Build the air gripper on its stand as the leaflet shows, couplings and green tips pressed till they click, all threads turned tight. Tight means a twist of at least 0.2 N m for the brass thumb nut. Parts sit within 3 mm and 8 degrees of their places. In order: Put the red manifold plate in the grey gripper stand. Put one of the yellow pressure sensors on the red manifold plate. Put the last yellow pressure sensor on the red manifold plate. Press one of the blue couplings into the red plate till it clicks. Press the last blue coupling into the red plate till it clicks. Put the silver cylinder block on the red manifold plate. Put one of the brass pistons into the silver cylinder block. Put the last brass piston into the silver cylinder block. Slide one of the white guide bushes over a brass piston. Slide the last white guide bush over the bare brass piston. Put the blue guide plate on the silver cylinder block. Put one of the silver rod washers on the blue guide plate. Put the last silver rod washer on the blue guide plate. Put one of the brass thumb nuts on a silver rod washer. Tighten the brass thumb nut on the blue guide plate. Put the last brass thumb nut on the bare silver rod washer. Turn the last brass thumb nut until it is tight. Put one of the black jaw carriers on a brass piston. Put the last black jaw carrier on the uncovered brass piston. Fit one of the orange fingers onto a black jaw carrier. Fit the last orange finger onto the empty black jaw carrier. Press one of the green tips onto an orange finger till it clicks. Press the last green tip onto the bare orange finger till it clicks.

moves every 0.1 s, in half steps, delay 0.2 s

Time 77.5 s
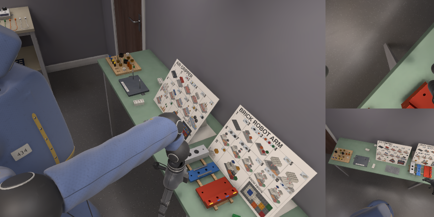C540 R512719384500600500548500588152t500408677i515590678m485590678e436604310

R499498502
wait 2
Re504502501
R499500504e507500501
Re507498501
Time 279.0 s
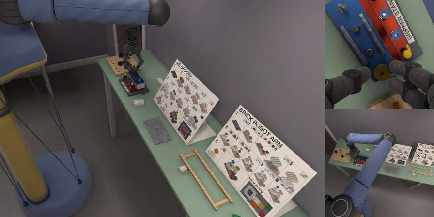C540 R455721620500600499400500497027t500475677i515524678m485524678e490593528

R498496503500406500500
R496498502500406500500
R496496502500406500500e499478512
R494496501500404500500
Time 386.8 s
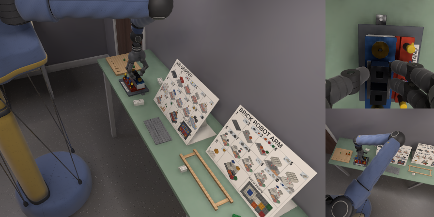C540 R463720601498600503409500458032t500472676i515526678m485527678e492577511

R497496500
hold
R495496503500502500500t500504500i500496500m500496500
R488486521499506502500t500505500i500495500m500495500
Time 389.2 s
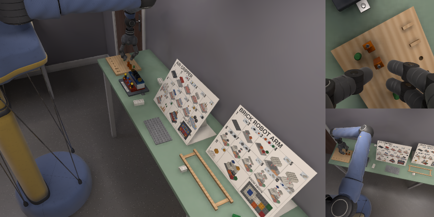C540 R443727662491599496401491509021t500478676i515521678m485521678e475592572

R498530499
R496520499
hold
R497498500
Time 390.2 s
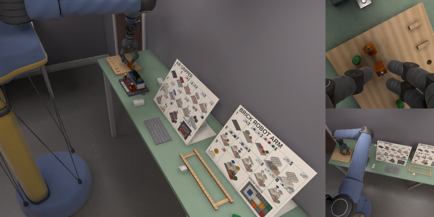C540 R443733662490599496401490508020t500478677i515521678m485521678e475596572

Rt500505500i500495500m500496500
Rt500505500i500495500m500496500
Rt500499500i500499500m500496500
Ri500500499m500496500
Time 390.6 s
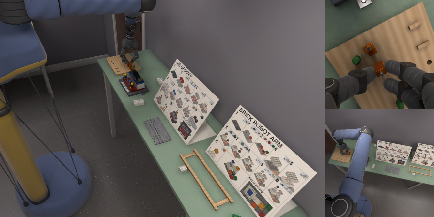C540 R443733662490599496401490508010t500484677i515516679m485516678e475596572

Rt500499499m500496500
Rm500496500
Rm500495500
Rm500495500
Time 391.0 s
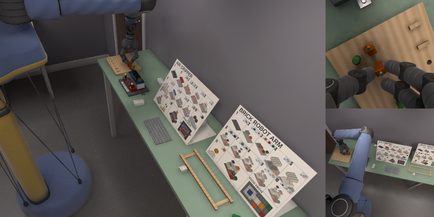C540 R443733662490599496401490508009t500482676i515517678m485511678e475596572

Rt500504499i500496499m500498499
Rt500509496i500492497m500496497
Rt500512495i500490496m500494496
R496484499i500490496
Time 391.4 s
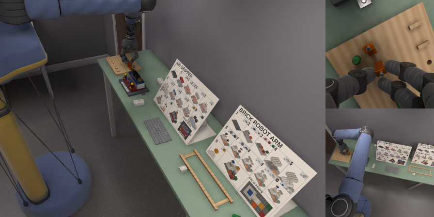C540 R443733662490599496401490508005t500484676i515516678m485507677e475596572

R496462499i500489496
R500434487498500496500t500508497
R507410465498500493500i500488496m500499500e517436475
R515408436496500492500
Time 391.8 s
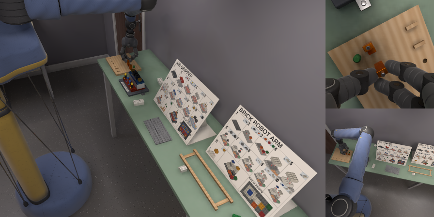C540 R443726661491600496401492508000t500486675i515516678m485502674e476591571

R522424410495500491500
R528444393495498491500
R532458385493498489500e530460417
R531476382493500489500e523470422
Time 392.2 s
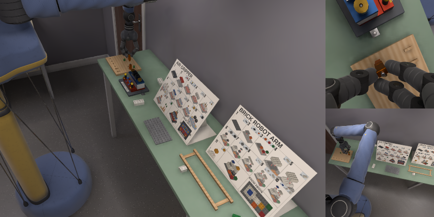C540 R449709642499600494400499508000t500486675i515516678m485502674e483577555

R531488382493500489500e522480420
R525500397493500489500e518492432
R517512427493500492500e511504457
R507518455e506510477
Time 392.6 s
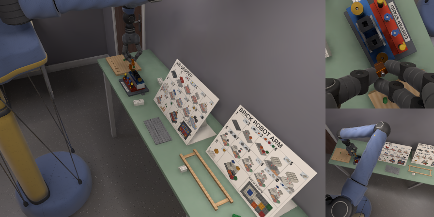C540 R456706618507599491401507508000t500486675i515516678m485502674e488572538

R502506484497500498500e502504494
R497500498
hold
hold
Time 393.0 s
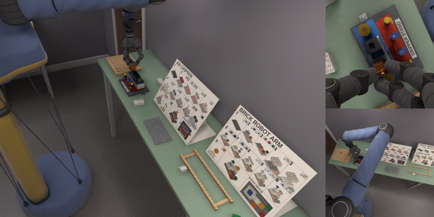C540 R457709612509599489401509507000t500486675i515516678m485502674e488572536

hold
R500500497502502504500
R501504496503506505500
R500502497502504504500
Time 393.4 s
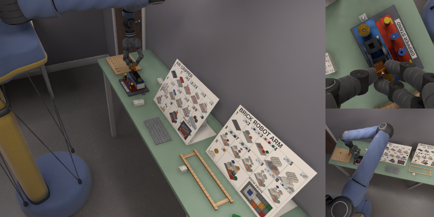C540 R457709612507599489401508508000t500486675i515516678m485502674e489573534

R498500499i500487495
hold
R497500500
R497502500
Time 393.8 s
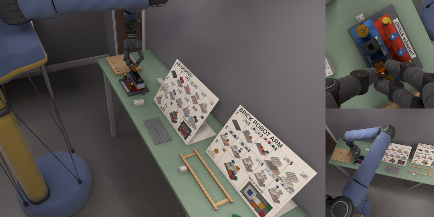C540 R458710611505599490401506510000t500486675i515516678m485502674e489574533

R497502500
R494500501
R493498502502500501500
R497498500503500505500
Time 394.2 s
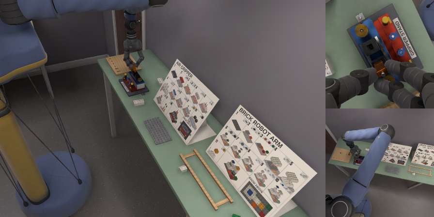C540 R457711611505599490401506510000t500486675i515516678m485502674e489575533

R502500497504500511500
R507504495506500518500
R511506496507500521500
R508508496506494518500
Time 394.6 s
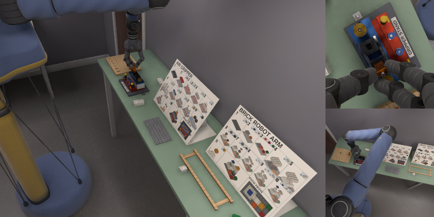C540 R458712611497600493401498510000t500486675i515516678m485502674e490577526

R504506498506490512500
R500502500
R499498502500498503500
hold
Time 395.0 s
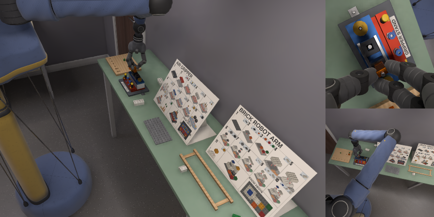C540 R460713611488599496401488505000t500486675i515516678m485502674e491579520

hold
hold
hold
Rt500504499i500493498
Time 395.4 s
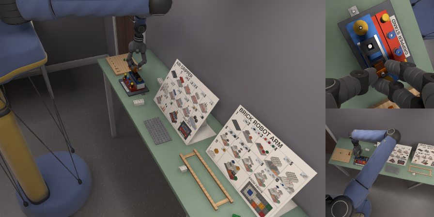C540 R460713611487599496401487505000t500486675i515516678m485502674e491579520

Rt500499500i500499500
Rt500499500i500502500m500502500
Rt500497499i500503499m500503500
Rt500497499i500504499m500505500
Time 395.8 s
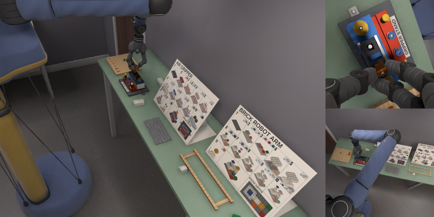C540 R460713611487599496401487505003t500485676i515517679m485502674e491579520

Rt500494500i500505500m500512502
Rt500495501i500504500m500514502
Ri500501500m500513503
R496488499t500498501i500499500m500508502
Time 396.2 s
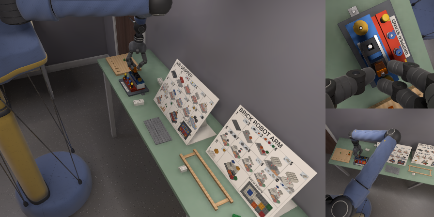C540 R460713611487599496401487505015t500480675i515522678m485512676e491579520

R496468499m500505502
R494458508
R491466521e498480516
R483488545498502499500
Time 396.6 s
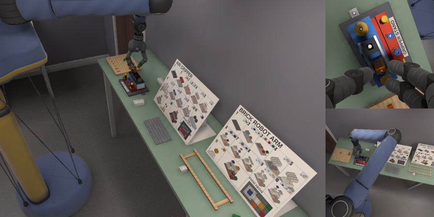C540 R459708611487599496401487505020t500478676i515521678m485520678e491577519

R475508574
R469526598500502497500
R464538607500502497500e479530611
R464544607500504497500e472532613
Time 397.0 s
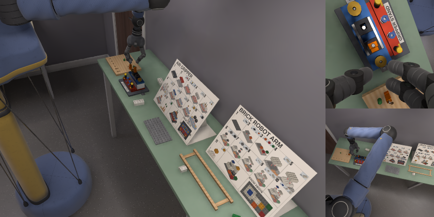C540 R455710626488599496401488506021t500478676i515521678m485521678e489578536

R465548602501504496500
R471548582
R480538558502502497500
R488528531
